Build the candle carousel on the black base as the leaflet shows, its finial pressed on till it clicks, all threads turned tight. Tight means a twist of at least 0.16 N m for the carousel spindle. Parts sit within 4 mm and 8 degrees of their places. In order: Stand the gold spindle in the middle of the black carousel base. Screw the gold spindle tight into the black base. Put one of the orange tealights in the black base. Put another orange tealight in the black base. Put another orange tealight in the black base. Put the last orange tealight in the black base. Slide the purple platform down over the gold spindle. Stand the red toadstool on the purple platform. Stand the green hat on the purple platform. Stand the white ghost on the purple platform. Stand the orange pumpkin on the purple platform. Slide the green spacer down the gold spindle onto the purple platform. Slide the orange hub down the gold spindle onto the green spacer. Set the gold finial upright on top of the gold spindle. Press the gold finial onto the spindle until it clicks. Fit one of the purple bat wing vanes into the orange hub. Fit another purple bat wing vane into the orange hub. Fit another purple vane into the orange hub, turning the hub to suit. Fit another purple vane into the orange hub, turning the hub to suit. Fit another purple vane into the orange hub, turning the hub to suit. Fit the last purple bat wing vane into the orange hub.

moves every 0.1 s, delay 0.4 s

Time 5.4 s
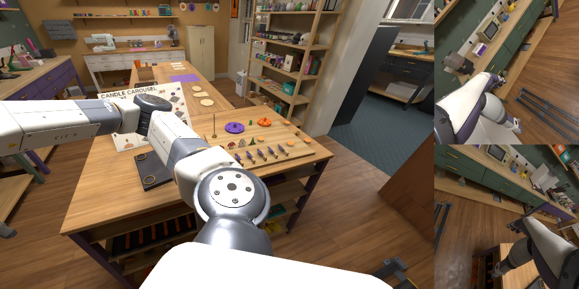C537 R395575291500600500401500517096t515488623i521606624m504606625r487607622l472604602e455555357 L362583175500600500599500483096t515512623i521394624m504394625r487393622l472396602e430580117 E419537

hold
Ri499500500m500493500r500499500
Ri497500500m500467494r500480501l501492504
Ri495500500m501445473r501448487l503463506
Ri495500500m502449457r502437457l507439486
Rm502472461r502458447l506447460
Rr502486461l505473456
Rm500497492r501499487l501496474
Rm500500494r500500498l500500491
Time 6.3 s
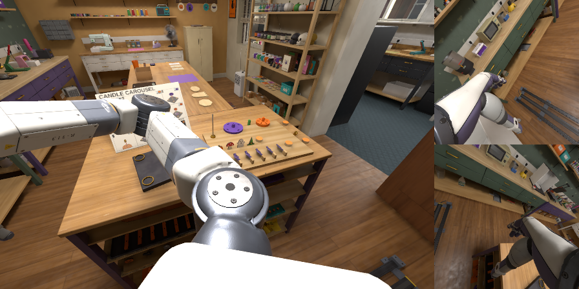C537 R395575290500600500401500516079t515488623i517605624m504560609r488567616l474579609e454555357 L362583175500600500599500484096t515512623i521394624m504394625r487393622l472396602e430580116 E419537

Rr500500498
Rr500501497l500500498
R499499496494501499500t500510502i500484502l500501497
R497497487481502498500t500512502i500483502
R496493480471503496500t500513501i500485501
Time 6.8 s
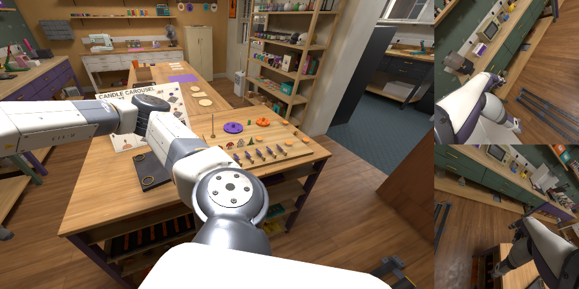C537 R394575290500600500401500516071t515488623i515605624m506543576r490540569l479538563e454555357 L362583175500600500599500484096t515512623i521394624m504394625r487393622l472396602e430580116 E419537

R495489479465504495500t500510500i500489500
R494484482464504495500t500509500i500490500
R494479486464505496500t500510500i500489500
R493475490464506495500t500510500i500489500
R493471495465507495500t500509500i500488500
